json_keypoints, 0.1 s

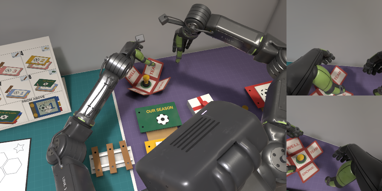R 560 -275 167, -15 21 -97, 88 -42 -22, 60, tips 15 11 124, 21 86 126, 4 85 125, -13 85 121, -28 90 109. L 602 -163 170, 5 -74 -67, -100 -6 0, 81, tips 15 1 124, 21 -96 125, 4 -95 125, -12 -95 121, -28 -98 106. Base. Camera -56 161 885, 55 -26 -80, -43 -90 0
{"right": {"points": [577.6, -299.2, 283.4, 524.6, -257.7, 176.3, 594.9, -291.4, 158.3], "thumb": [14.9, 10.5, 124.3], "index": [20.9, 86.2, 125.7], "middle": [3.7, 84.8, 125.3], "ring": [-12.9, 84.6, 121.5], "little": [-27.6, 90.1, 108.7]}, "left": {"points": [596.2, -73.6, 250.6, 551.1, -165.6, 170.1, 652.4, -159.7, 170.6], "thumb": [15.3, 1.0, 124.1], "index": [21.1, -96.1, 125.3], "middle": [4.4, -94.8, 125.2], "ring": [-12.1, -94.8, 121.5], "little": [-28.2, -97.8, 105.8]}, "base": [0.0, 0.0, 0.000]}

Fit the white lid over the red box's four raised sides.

{"right": {"points": [524.7, -309.4, 280.1, 478.8, -275.0, 168.6, 546.1, -298.6, 157.1], "thumb": [14.9, 14.5, 124.3], "index": [20.9, 82.1, 125.7], "middle": [3.7, 79.8, 125.3], "ring": [-12.9, 79.6, 121.5], "little": [-27.5, 84.1, 109.3]}, "left": {"points": [596.6, -73.2, 250.4, 551.9, -165.2, 170.0, 652.5, -159.2, 170.4], "thumb": [15.2, 1.0, 124.1], "index": [20.6, -94.8, 125.6], "middle": [4.4, -95.0, 125.2], "ring": [-12.2, -94.9, 121.4], "little": [-28.0, -96.0, 107.0]}, "base": [-0.1, 0.0, 0.000]}
